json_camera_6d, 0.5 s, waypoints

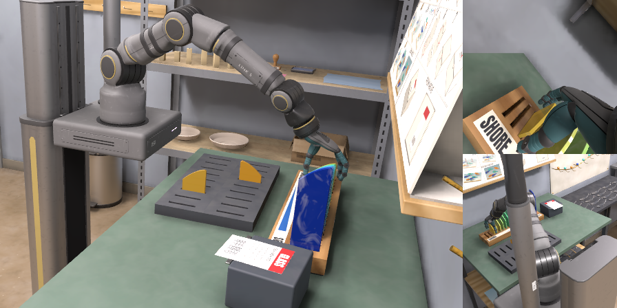R 227 48 1214, -6 94 33, 99 10 -11, 72, tips 13 -2 104, 18 81 105, 3 83 105. Base. Camera 498, 8 -94 -34
{"arm": {"position": [0.227, 0.048, 1.214], "rotation": [0.135, -0.321, 0.937, 0.989, 0.102, -0.107], "gripper": 0.072, "thumb": [0.013, -0.002, 0.104], "index": [0.018, 0.081, 0.105], "middle": [0.003, 0.083, 0.105]}, "base": [0.000, 0.000, 0.000]}

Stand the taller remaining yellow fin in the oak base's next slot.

{"arm": {"position": [0.213, -0.003, 1.193], "rotation": [0.118, -0.322, 0.939, 0.991, 0.097, -0.091], "gripper": 0.074, "thumb": [0.013, -0.004, 0.104], "index": [0.018, 0.082, 0.105], "middle": [0.003, 0.083, 0.105]}, "base": [0.000, 0.000, 0.000]}
